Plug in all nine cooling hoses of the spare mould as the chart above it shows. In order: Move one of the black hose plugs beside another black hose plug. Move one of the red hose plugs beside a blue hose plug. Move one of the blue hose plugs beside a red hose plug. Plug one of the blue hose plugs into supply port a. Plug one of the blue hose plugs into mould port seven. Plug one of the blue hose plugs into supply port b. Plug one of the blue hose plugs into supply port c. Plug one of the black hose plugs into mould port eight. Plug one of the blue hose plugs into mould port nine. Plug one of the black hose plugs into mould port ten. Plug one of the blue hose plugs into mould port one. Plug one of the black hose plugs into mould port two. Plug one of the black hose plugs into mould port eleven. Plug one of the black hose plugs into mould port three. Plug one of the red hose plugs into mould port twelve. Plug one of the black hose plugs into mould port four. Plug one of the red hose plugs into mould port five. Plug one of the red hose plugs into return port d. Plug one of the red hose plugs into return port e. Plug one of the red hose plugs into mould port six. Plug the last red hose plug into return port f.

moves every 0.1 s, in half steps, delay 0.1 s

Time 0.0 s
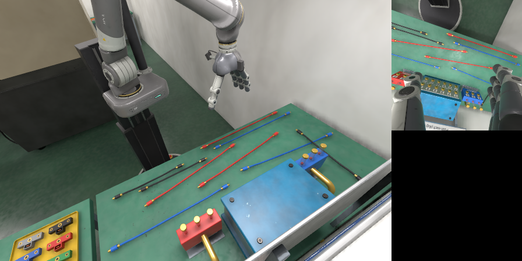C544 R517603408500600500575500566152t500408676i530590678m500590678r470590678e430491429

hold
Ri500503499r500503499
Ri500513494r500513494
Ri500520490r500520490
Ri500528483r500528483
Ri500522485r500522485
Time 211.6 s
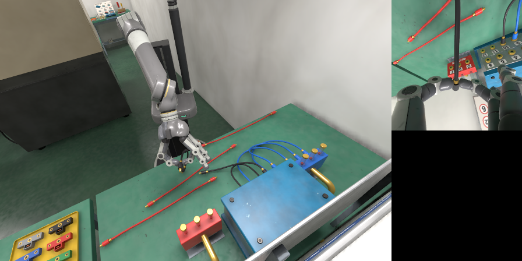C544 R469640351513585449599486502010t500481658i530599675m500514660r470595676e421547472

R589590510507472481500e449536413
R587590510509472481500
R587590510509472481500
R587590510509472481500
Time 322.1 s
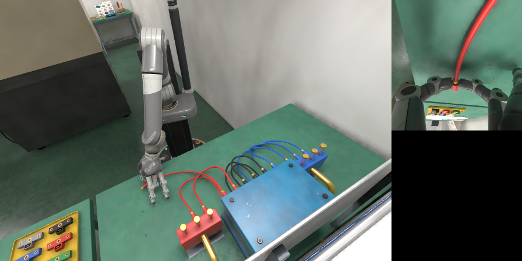C544 R411698366468589467568497427010t500480657i530621660m500513659r470600674e446557447

R529450472491472490500t500517489i500492506m500473482
R528466474493474490500i500492506e462484525
R526472477493476490500i500492505e464490518
R525476480493478490500i500492505e457492516
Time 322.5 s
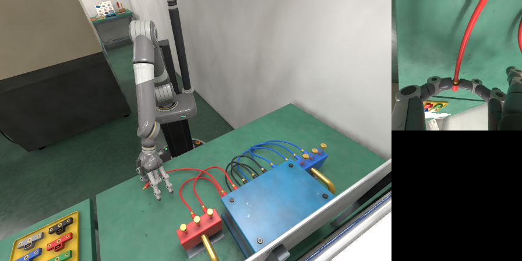C544 R419686360484588456582487444010t500480657i530611667m500513659r470599675e437552456

R519482481494480489500i500492505e454496508
R517488482495482491500i500492505
R516492484495484491500i500492504
R517492486495484491500t500516490i500492504m500476485
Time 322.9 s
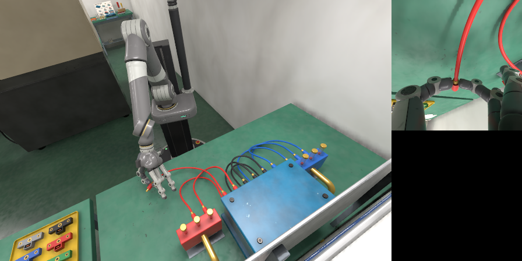C544 R424682356496587451588480458010t500480657i530602673m500513659r470599675e428551458

R516490484497484490500t500517489i500494503m500474483
R518492484497484490500t500516490i500496502m500476484
R519494481496484489500t500517490m500475484e443510493
R519496481496482489500t500518489m500474483e440514490
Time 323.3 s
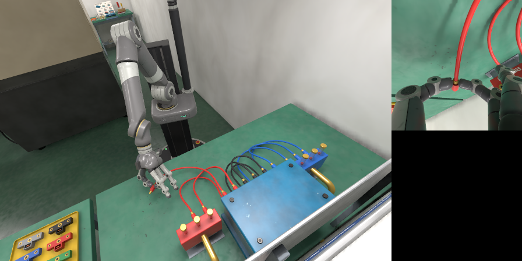C544 R428680352508585449591473469010t500480657i530595676m500513659r470599675e417551458

R519498481496480489500e436518489
R519498481496480489500
R529498474497474484500
R540500462497464478500t500516490m500476485e392558463
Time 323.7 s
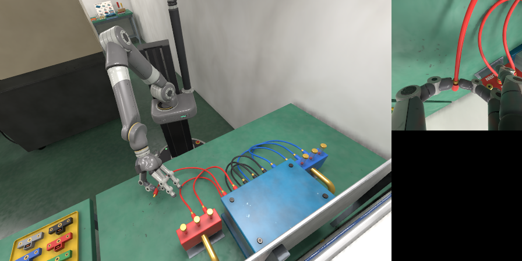C544 R433680348523583449592465484010t500480657i530594677m500513660r470599675e405555455

R544500453498456473500m500475484e390576451
R550500453500454473500t500517489m500474483e398592442
R550500453502454472500e416602432
R548502453504454473500e440608424
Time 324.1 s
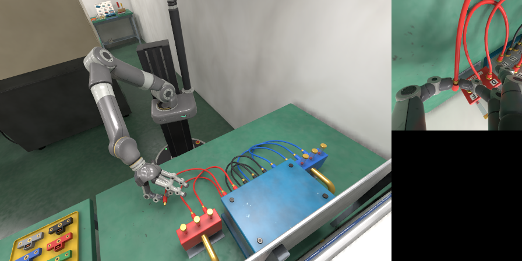C544 R444679338552576461585449514010t500480657i530594677m500513660r470599675e383570445

R548506451507458477500
R547506449506466479500
R540508454504476486500
R529510459502488493500
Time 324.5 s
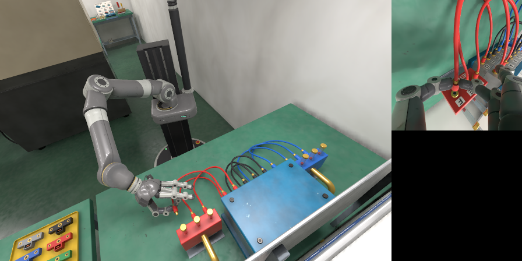C544 R455680328573567483568435534010t500480657i530594677m500513660r470599675e376592428

R518506471501496497500
R508504485
Rt500514491i500498500m500479488r500499500
Rt500511493i500495502m500484491r500497501
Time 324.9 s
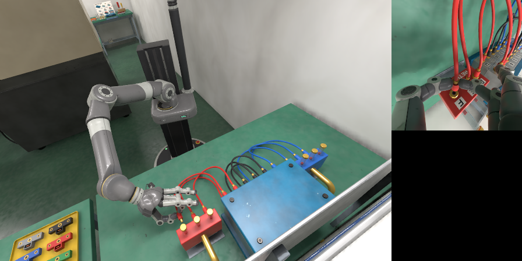C544 R458681323574566487565433536010t500480657i530594677m500513660r470599675e380600420

R500498500t500508495m500489495r500497501
Ri500499500r500497501
Ri500502499
R501498496
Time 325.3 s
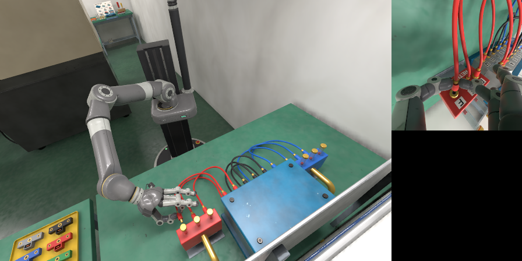C544 R458681322574566487565433536011t500480657i530590678m500514660r470595676e380600420

R505496484503498501500i500503499m500488494r500499500
R509498476505498503500
R514502477
R512502484
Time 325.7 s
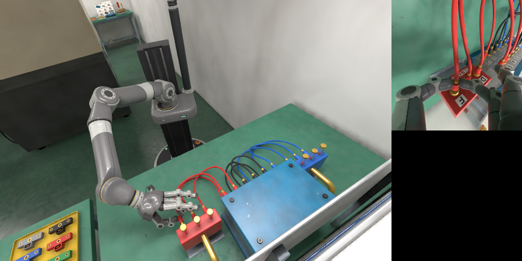C544 R460681319574567489566433535011t500480657i530593677m500514660r470593677e383601417

R505500490500500500500
R504498492
Rt500510495i500501500m500485492r500501500
R503500495t500512493m500482490
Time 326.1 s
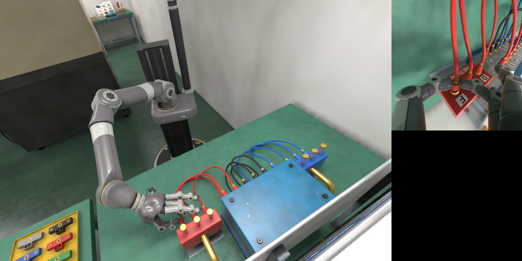C544 R461681317574567489566433535011t500480657i530593677m500514660r470594677e385603415

Rt500513492m500479488
Rt500515491m500477486
R501498497t500518489m500473482
R504500492497500499500
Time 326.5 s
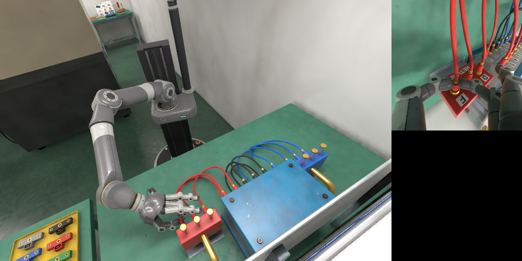C544 R461681316574567489566433535010t500480657i530594677m500514660r470595677e386603415

R508500487495500497500t500520488m500472482
R510500484
R511498482
R513500481
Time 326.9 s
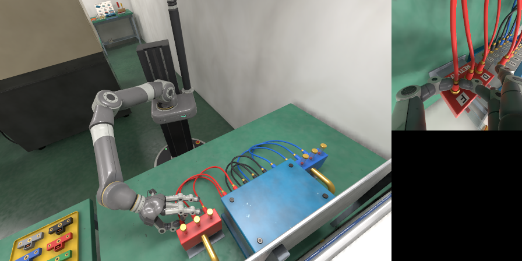C544 R462681315574566488565433536010t500481657i530594677m500514660r470595677e386605414

R511498482t500518490m500471480
R513500481
hold
R511500482
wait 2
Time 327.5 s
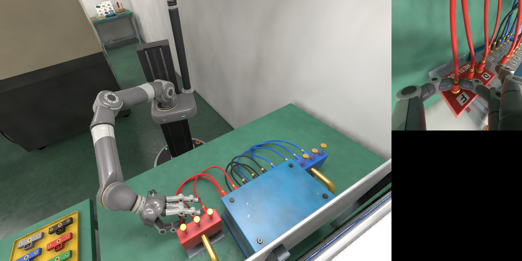C544 R462681315574566488565433536010t500481657i530594677m500514660r470595677e386605413

R506500492
R502500499t500514493m500477486
R501500502t500505498m500491496
Rt500499499m500501500
Rt500498499m500502500
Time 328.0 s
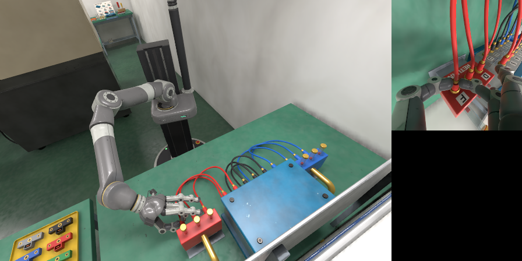C544 R462681315574566487565433536010t500480658i530594677m500514660r470595677e385604414

Rt500497500m500503500
Rt500497500m500503500
Rt500497500
Rt500497500
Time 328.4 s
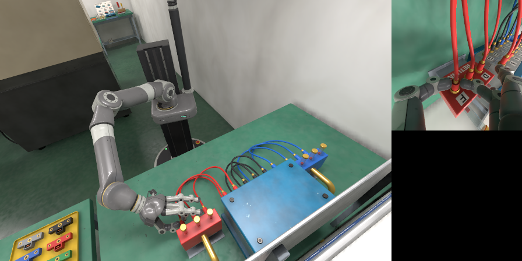C544 R462681315574566488565433537016t500477657i530594677m500517660r470595677e386605414

R496498501t500496500i500507497m500505500r500507497
R482482504t500498501i500517491m500506500r500517491
R469464508i500517490r500518489
R476444516497500503500i500516490r500515490
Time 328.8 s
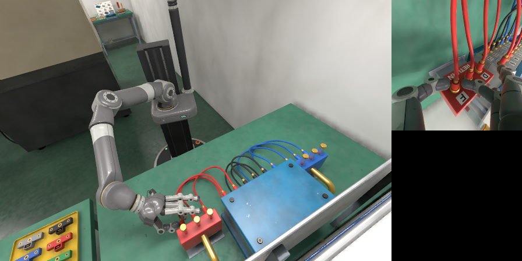C544 R460680315574566488565433536024t500474657i530601674m500521660r470602673e385604415

R497430524494500508500i500514490r500513490
R525418534493502511500i500512491r500511491
R544414541492502513500r500508493
R557412547489502518500i500504496r500505496
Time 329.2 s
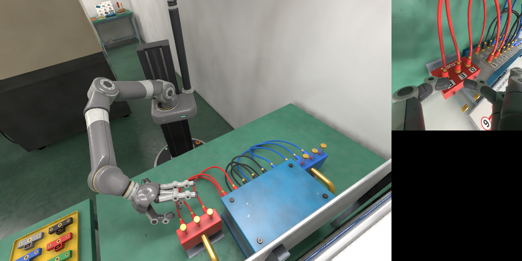C544 R459665320571568484568438538027t500474658i530621661m500524660r470620661e385590423

R569416552485504519500
R580430561484504522500i500504496
R588448566483504524500
R596470570481504527500
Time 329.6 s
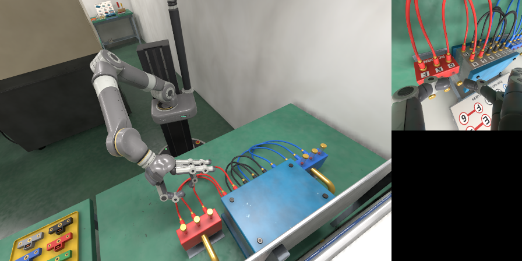C544 R474647332560576474578453542027t500474658i530621660m500524660r470625657e396568438

R597486574481504527500
R598486576481504527500
R597480574481504527500e589458570
R589476568481502527500e568472556
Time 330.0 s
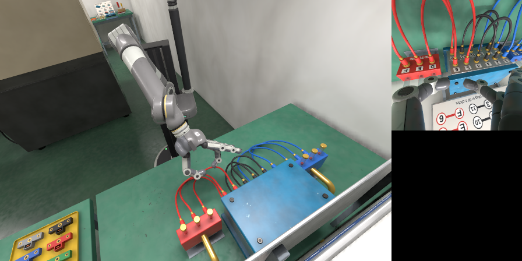C544 R495642348543582461586476545027t500474658i530622660m500524660r470625657e418553455

R575476558484502522500e551484541
R558478545488502516500e539490530
R539484530493502511500
R521490514495500506500
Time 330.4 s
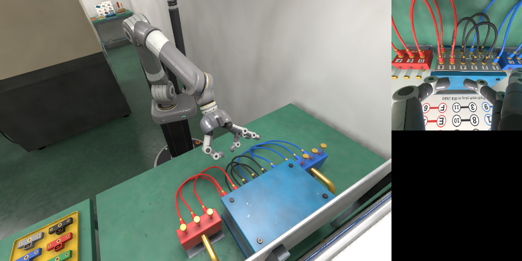C544 R511638360529582451589495545027t500474658i530622660m500524660r470625657e430548465

hold
R500500500
hold
hold
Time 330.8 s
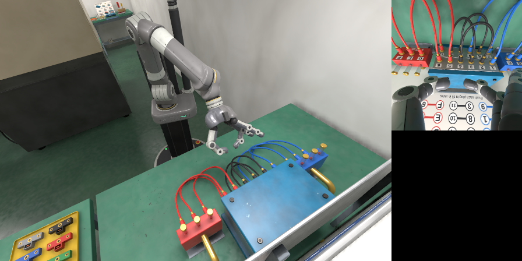C544 R514636362526582448589500545027t500474658i530622660m500524660r470625657e432548466

hold
hold
hold
hold
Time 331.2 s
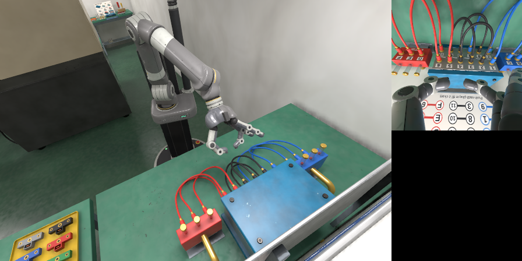C544 R514636362526582448589500545027t500474658i530622660m500524660r470625657e432548466

hold
hold
hold
hold
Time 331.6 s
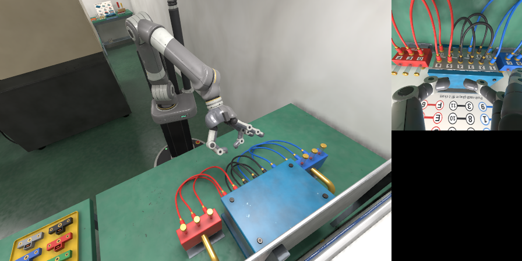C544 R514636362526582448589500545027t500474658i530622660m500524660r470625657e432548466

done
